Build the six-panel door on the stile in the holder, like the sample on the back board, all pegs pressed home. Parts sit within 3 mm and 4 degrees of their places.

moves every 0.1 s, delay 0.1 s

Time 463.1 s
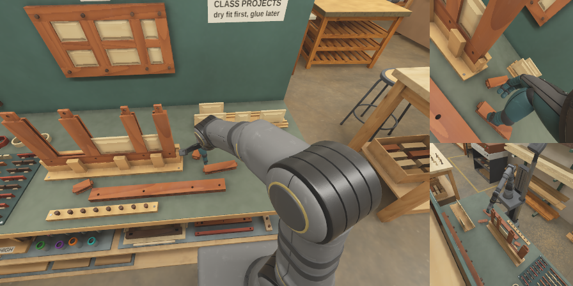C548 R501642359504599486479515597043t512512605i520567606m506567606e533552280 E495548

R526531508
R513525503
R505514501
hold
hold
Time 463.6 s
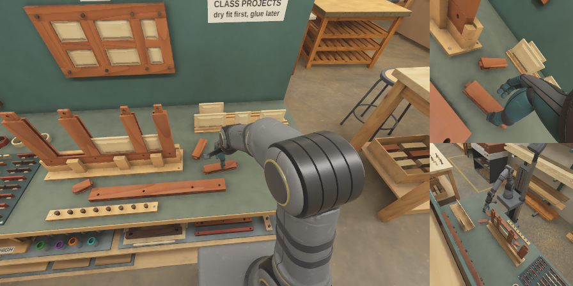C548 R510653362504599484478517596043t512512605i520567606m506567606e532554285 E495548

hold
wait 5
R499500501
hold
hold
R500500500
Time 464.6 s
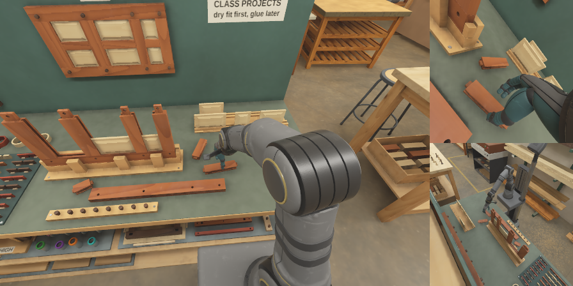C548 R509653362504599484478517596043t512512605i520567606m506567606e532554285 E495548

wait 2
R501508500
R501515501
R501520501500501500500
R501519501
R500513500
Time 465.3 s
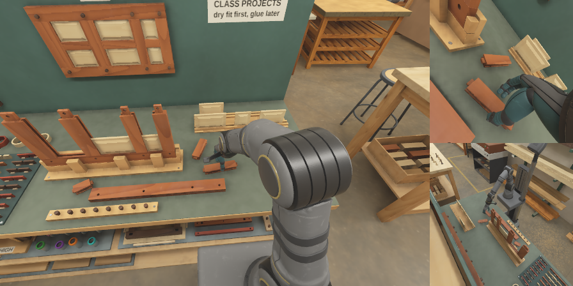C548 R510658362504599484479517596043t512512605i520567606m506567606e531555288 E495548

hold
R500503500
Rt501504500i500497500m500497500
R501500500t501506500i500495500m500494500
Rt500506500i500495500
